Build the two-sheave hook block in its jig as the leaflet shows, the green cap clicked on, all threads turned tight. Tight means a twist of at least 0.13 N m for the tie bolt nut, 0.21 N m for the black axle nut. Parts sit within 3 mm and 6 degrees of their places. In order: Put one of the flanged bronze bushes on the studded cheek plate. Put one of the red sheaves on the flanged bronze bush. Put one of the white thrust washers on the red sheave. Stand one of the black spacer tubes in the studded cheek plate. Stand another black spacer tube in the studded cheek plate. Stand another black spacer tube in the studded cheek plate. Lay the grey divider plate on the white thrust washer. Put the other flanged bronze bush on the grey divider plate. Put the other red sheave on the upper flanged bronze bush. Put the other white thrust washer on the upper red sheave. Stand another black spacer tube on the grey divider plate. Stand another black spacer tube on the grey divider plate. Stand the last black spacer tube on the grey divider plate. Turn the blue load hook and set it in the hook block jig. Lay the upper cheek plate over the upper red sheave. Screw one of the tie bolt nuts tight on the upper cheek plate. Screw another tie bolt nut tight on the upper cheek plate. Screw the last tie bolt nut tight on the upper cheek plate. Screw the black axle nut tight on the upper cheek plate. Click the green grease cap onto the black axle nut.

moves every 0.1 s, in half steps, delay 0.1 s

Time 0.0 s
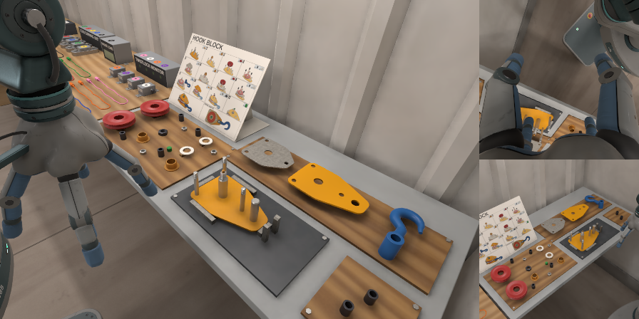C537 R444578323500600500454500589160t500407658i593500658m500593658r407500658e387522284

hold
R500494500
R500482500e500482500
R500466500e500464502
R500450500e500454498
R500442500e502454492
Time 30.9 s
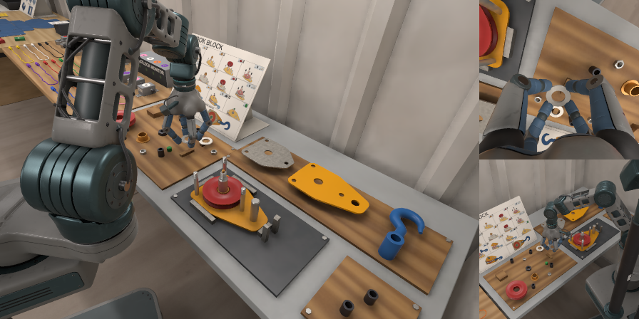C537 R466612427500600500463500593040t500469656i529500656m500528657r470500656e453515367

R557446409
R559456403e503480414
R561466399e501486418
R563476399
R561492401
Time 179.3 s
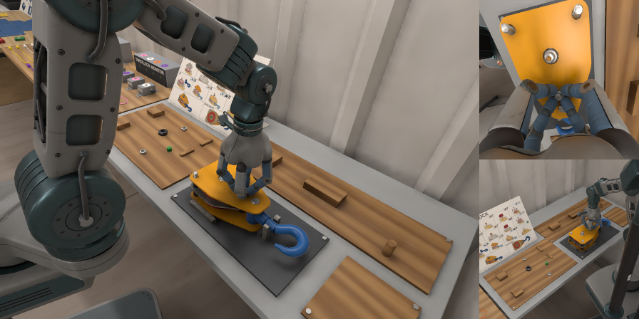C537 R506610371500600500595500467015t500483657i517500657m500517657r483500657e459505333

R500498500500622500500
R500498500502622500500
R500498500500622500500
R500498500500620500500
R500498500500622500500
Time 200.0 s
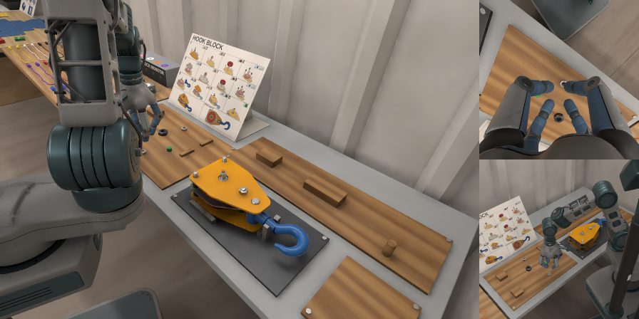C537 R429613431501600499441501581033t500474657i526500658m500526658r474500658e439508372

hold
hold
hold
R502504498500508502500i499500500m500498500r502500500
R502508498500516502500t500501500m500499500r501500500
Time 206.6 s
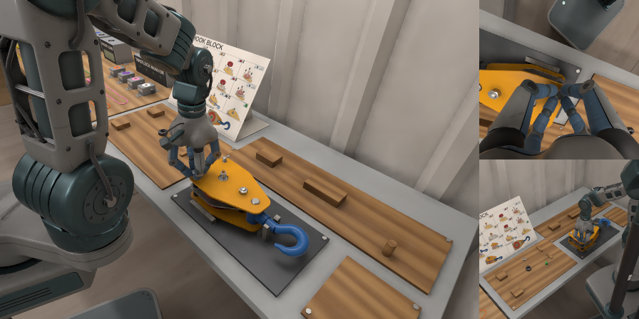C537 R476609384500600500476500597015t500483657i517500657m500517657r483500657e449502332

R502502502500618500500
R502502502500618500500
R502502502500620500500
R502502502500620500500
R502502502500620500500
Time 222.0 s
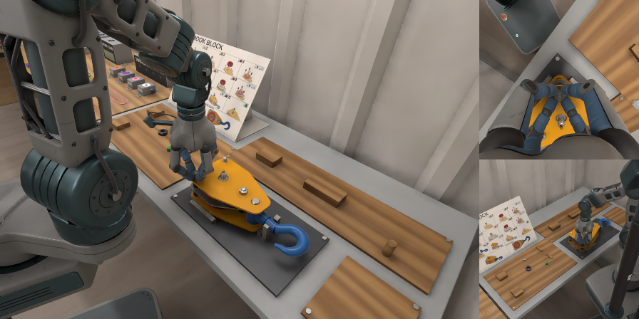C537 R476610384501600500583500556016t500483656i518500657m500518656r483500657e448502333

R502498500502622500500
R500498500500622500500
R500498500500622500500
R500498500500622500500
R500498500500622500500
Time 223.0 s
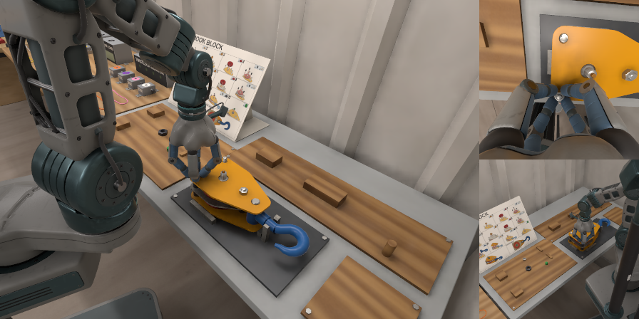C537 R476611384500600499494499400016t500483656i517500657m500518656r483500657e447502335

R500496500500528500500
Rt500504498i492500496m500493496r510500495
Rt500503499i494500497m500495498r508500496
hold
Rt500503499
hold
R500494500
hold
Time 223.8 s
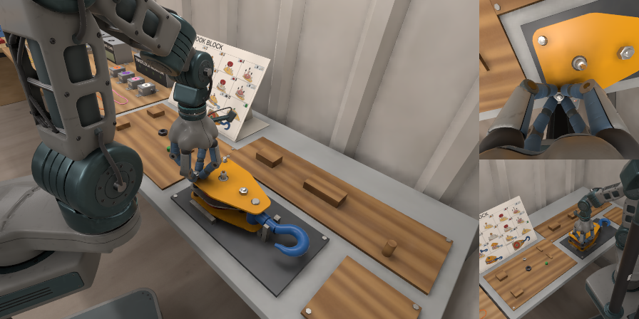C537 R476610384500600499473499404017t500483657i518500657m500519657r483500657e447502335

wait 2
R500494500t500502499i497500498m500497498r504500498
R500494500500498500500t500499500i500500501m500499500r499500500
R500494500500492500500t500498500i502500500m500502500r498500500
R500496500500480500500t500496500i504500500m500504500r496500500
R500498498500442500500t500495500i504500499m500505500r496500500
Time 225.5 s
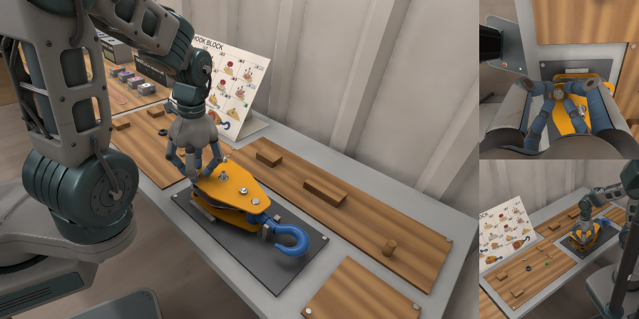C537 R476609384501600500600499506030t500475658i524500657m500525658r475500657e448502333

R500500500500384500500
R500500500498382500500
R500500500498382500500
R500500500500382500500
R500500500500382500500
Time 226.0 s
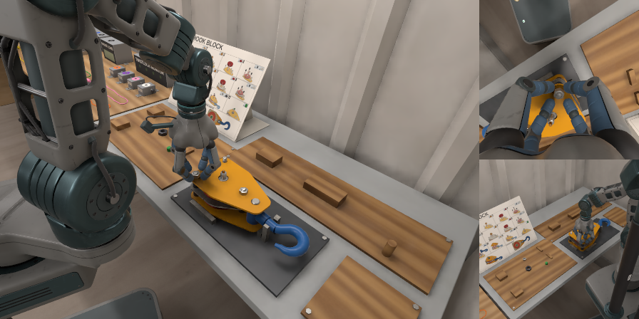C537 R476609384500600500542500591030t500475658i525500657m500525658r475500657e448502332

R500500500500384500500
R500500500500384500500
R500500500500382500500
R500498500500382500500
R500498500500382500500
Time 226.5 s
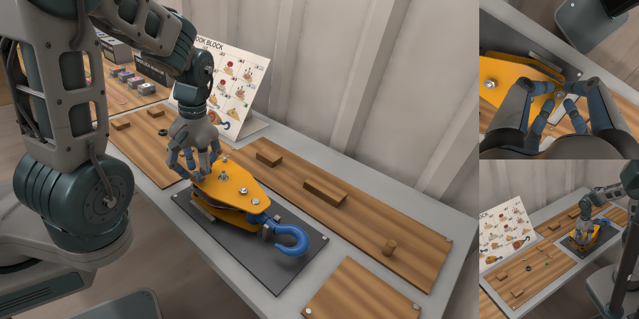C537 R476609384499600500441499580030t500475658i525500657m500525658r475500657e449502332

R500500500500382500500
R500502500500382500500
R500504500500390500500
R500502500500430500500
hold
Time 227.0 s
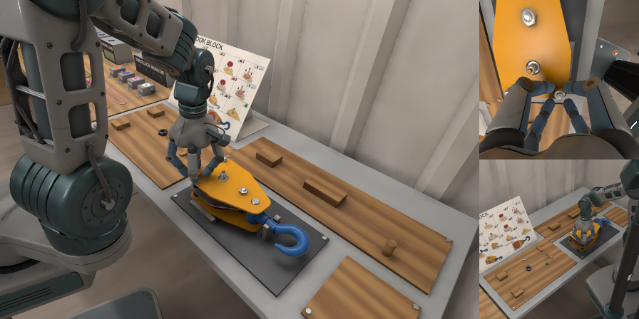C537 R476610384499600499401499488030t500475658i525500657m500525658r475500657e449502333

hold
hold
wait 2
R500504500
hold
hold
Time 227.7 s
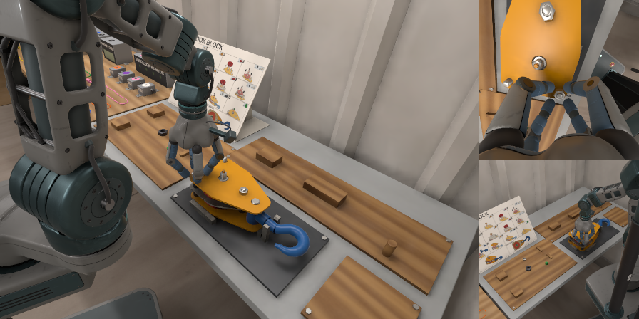C537 R476610384499600499403499477030t500475658i525500657m500525658r475500657e449503333

hold
Rt500506500i495500500m500494500r505500500
hold
Rt500506500m500494500r505500500
Rt500504500i495500500m500496500r505500500
Rt500503499i497500499m500496498r503500499
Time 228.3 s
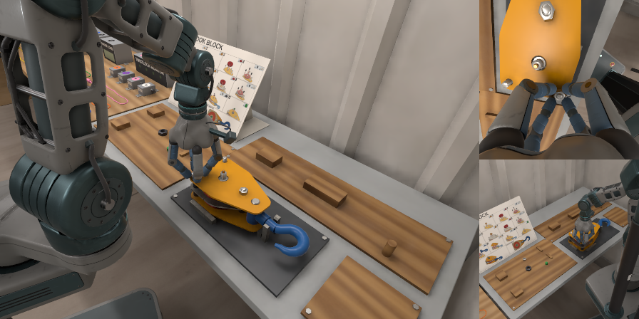C537 R476610384499600499403499477020t500481658i520500657m500520658r480500657e449503333

Rt500505497i493500496m500491495r507500496
R500500500500508500500t500507495i490500494m500488493r510500494
R500500500500548500500t500507496r509500495
R500498500500592500500
R502498500500614498500m500489495
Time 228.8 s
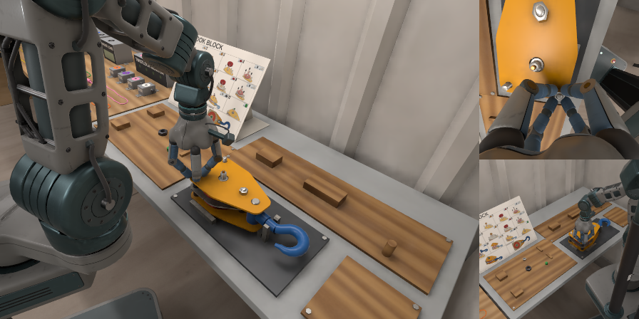C537 R476610384499600499400499491016t500483656i518500656m500518657r483500656e449503333

R502498500500618498500e500502492
R502498498500620500500i491500496
R500498498502620500500
R500498500500620500500
R500498500500618500500
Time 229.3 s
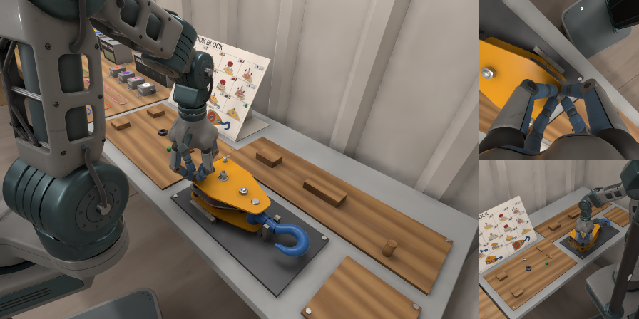C537 R476610384500600500444499583016t500483656i518500656m500518657r483500656e449503332

R502498500500618500500
R502498500500620500500
R500498498500620500500
R500498498500620500500
R500498498500620500500
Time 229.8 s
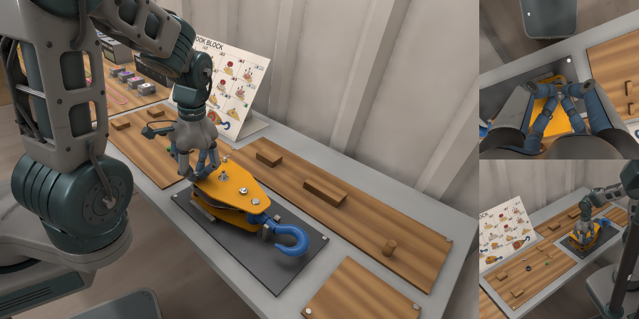C537 R476610384500600500547499588016t500483657i518500656m500518657r483500656e449502332

R500498498500618500500
R500498500500618500500
R500498500500620500500
R500498500500620500500
R500498500502620500500
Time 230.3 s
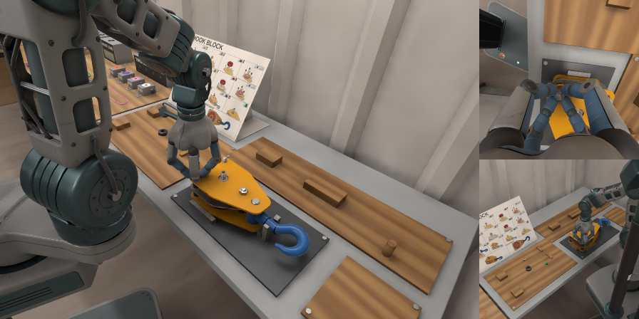C537 R476610384501600500600499500016t500483657i518500656m500518657r483500656e448502333

R500498500500618500500
R500498500500618500500
R500498500500620500500e500502498
R500498500500620500500
R500498500500620500500
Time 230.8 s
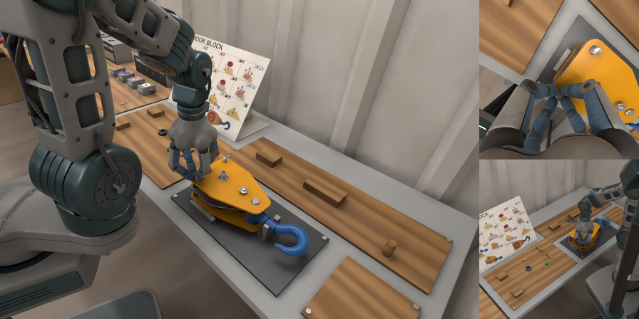C537 R476611384501600499546499411016t500483657i518500656m500518657r483500656e448502334

R500498500500612500500
R500498500500570500500
R500498500500526500500
Rt500505497i493500496m500491495r506500497
Rt500504498i494500497m500492496r505500498
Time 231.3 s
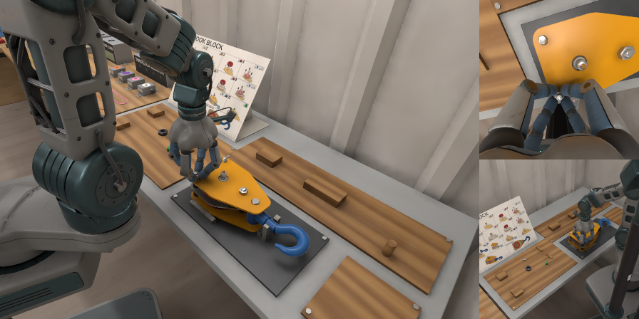C537 R476611384500600499473499404016t500483657i518500656m500518657r483500656e447502335

Rt500505497i493500496m500490495r506500497
Rt500504498i494500497m500492496r504500498
R500496500t500504499
Rm500493497
Rr505500498
R500496500
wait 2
R500496500t500502499i497500499m500496498r503500499
R500494500500498500500t500500499i501500500m500501500r500500499
R500494500500492500500t500498500i502500500m500502500r498500500
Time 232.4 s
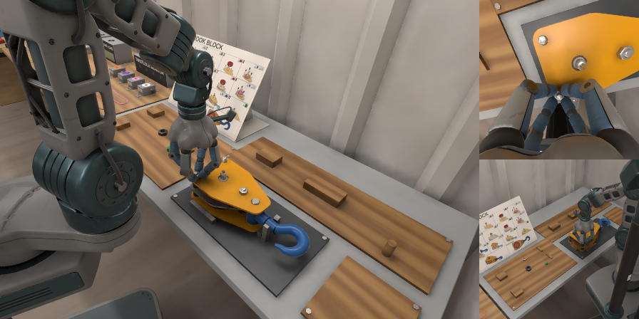C537 R476610384500600499474499404017t500482657i518500656m500518657r482500657e447502335

R500496500500480500500t500496500i504500500m500504500r496500500
R500500498500442500500t500495500i504500500m500504500r495500500
R500500498500404500500t500495500m500504500r496500500
R500500498500386500500i503500501r497500501
R500500500500382500500m500502500
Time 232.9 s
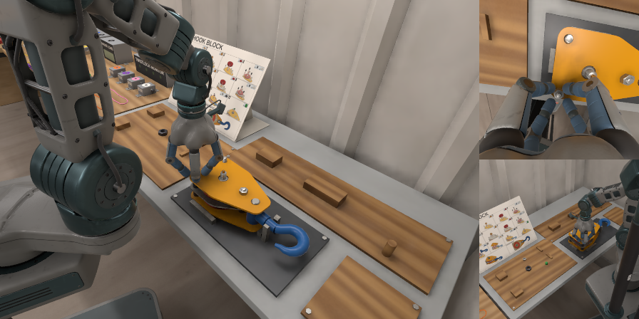C537 R476609384500600499524499403028t500476657i522500656m500523657r477500656e447502334

R500500500500382500500i502500501
R500500500500380500500r499500500
R500500500500380500500
R500500500500382500500
R500500500500382500500
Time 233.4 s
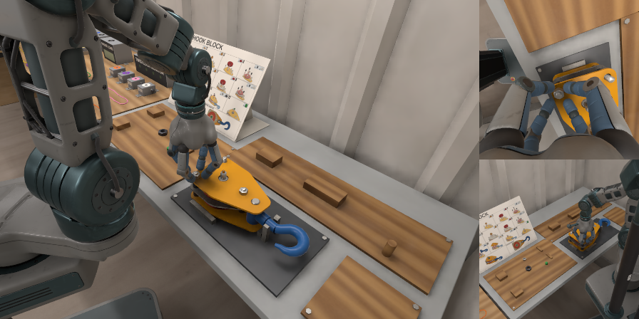C537 R476609384501600500597499476030t500475657i524500657m500524657r476500657e447502333

R500500500500382500500
R500500500500382500500
R500500500500380500500
R500500500500380500500
R500500500498382500500
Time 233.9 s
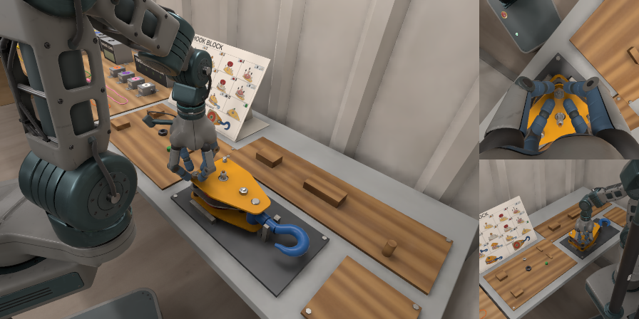C537 R476609384500600501566499575030t500475657i524500657m500524657r475500657e448502332

R500500500498382500500
R500500500500382500500
R500500500500382500500
R500500500500380500500
R500500500500380500500
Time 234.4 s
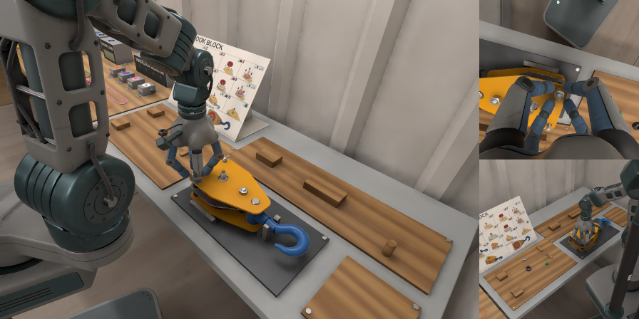C537 R476609384499600500465499594030t500475657i524500657m500524657r475500657e449502332

R500500500500382500500
R500498500500382500500
R500500500500382500500
R500502500500380500500
R500502500500388500500
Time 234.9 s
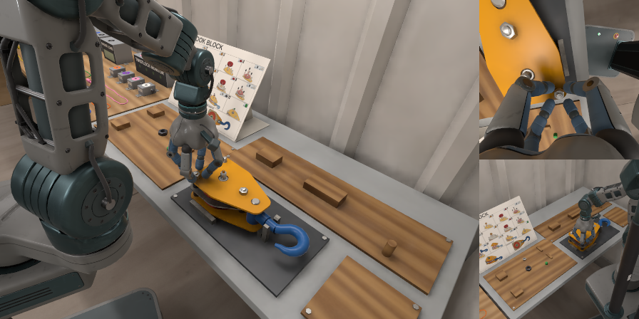C537 R476610384499600500401499513030t500475657i524500657m500524657r475500657e449503332

R500502500500430500500
R500500500500474500500
hold
R500500500
hold
hold
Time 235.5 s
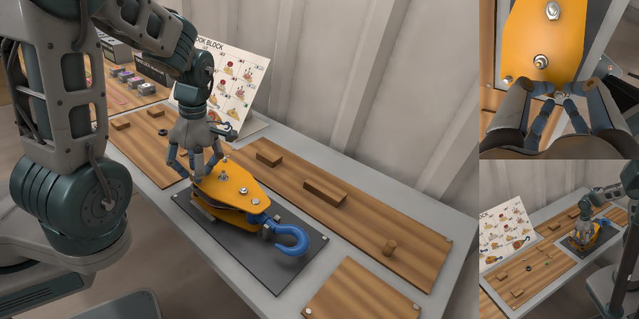C537 R476610384499600499404499471030t500475657i524500657m500524657r475500657e449503333

hold
R500502498
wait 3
Rt500504500i495500500m500496500r504500500
hold
Rt500504500m500496500r504500500
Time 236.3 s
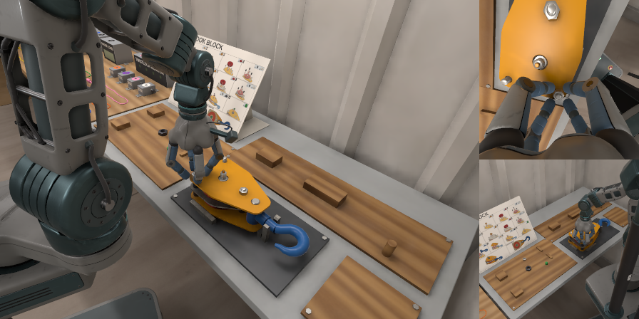C537 R476610384499600499404499471027t500477657i522500657m500523657r477500657e449503333

Rt500504500i495500500m500496500r504500500
Rt500504500i497500500m500496500r504500500
Rt500502500i497500499m500497499r503500499
Rt500504497i493500496m500493496r507500496
Ri492500496m500493496r508500496
R500500500500524500500t500505498i491500496m500492497r509500496
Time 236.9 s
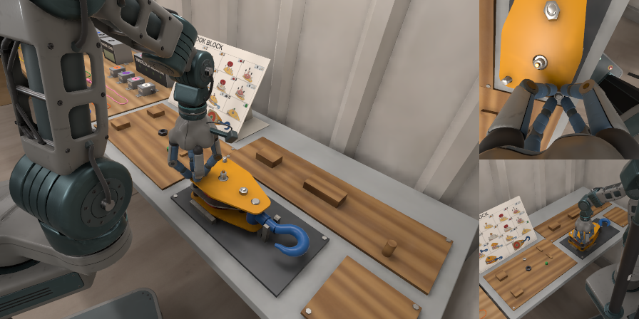C537 R476610384499600499404499471017t500482657i517500657m500517656r481500657e449503333

R500500502502568500500
R500500502502600500500t500505498r509500496
R500500502500610500500t500506498i490500496m500491496r510500496
R500500502498610500500t500507497i489500495m500490495r511500495e502502496
R500500502500610500500i488500494r511500495
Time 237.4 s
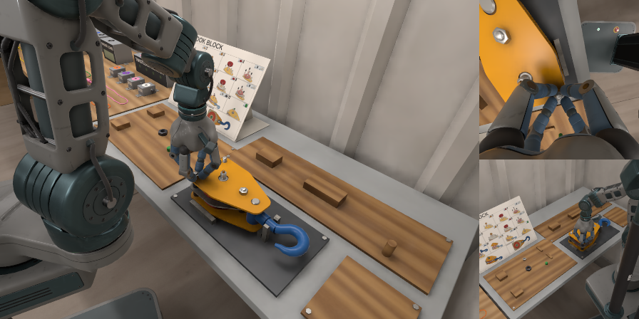C537 R476610384499600500409499541016t500482657i517500657m500517657r482500657e449502333

R500500500500612500500m500490495
R502500502500612500500
R502500502500612500500
R502500502502612500500
R502500502500612500500
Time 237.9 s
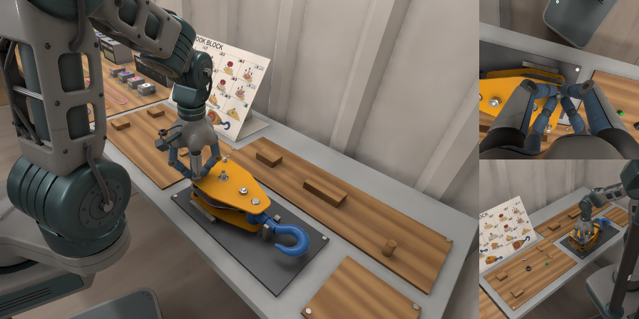C537 R476610384500600501487499599015t500482657i516500657m500517657r482500657e449503332

R502498502500612500500
R502500500500612500500
R504500500500612500500
R504498500500612500500
R502500500500612500500
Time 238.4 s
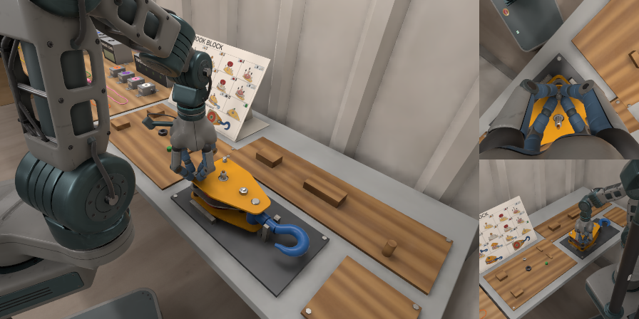C537 R476610384500600500578500563015t500482657i516500657m500517657r482500657e449502333

R502500500500588500500
R502498500500544500500
hold
hold
R502502500500506500500t500509496i486499493m500487494r515499493
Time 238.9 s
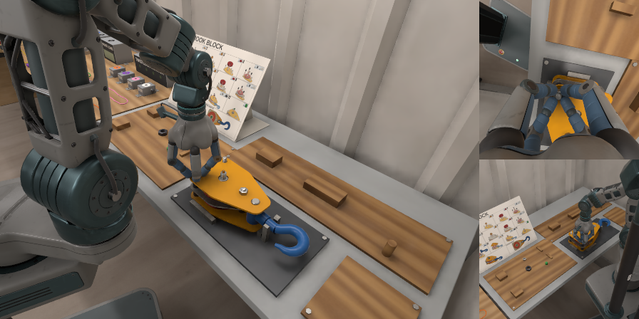C537 R476610384500600500598500518015t500482657i516500657m500517657r482500657e448502333

R502504500500514500500t500516491i476499486m500478487r524499486
R502506500500530500500t500520488i470499480m500472482r530499481
R502506500500546498500i470499480r530499480
R502506498500554498500m500472482
R502506498500556500500i471499481
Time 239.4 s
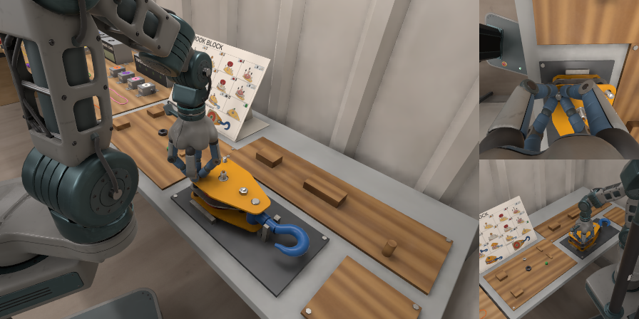C537 R476611384501600500600499492014t500483656i515500656m500516656r483500657e448502334

R502506498500556500500
R502506498500554500500
R502506498500548500500
R502506498500542500500
R502506498500540500500
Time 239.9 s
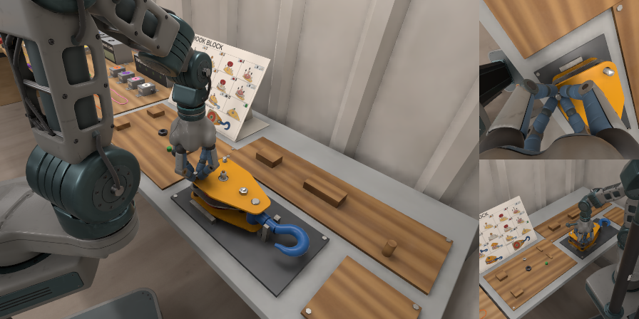C537 R476611384501600500585499448014t500483656i515500656m500516656r483500656e448502334

R502506498500540500500e506502500
R502506498500540500500
R502506498500538500500
R500506498498538500500
R500508498498538500500t500518490i474499482r531499480
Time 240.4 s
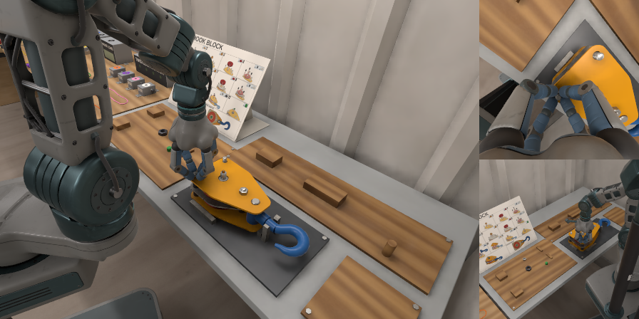C537 R477610384501600500562500422009t500486654i510500654m500515656r482500657e448502334

R500514498498530502500t500512493i480500486m500478485r523500485
R500514498500520502500
R500514498500514500500t500513493i479500485m500477484r524500484
R498514498500514500500
R502500502500498500500
